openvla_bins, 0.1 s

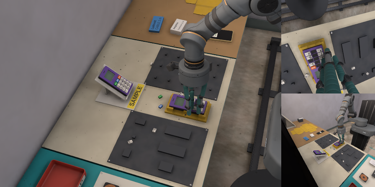R 189 57 1243, 8 77 63, 14 62 -77, 25. Camera 1830, -7 -65 -76

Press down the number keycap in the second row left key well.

127 123 124 128 128 128 50
